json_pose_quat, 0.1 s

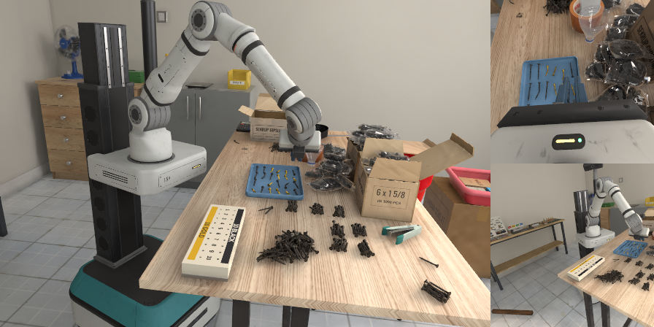R 573 92 80, -30 64 -71, 90 43 1, 9. Base. Camera 969 -876 412, -48 81 -33, 85 52 4
{"arm": {"position": [0.573, 0.092, 0.080], "rotation": [0.322, -0.492, -0.781, -0.209], "gripper": 0.009}, "base": [0.000, 0.000, 0.000]}

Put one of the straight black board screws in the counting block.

{"arm": {"position": [0.569, 0.099, 0.074], "gripper": 0.010}}
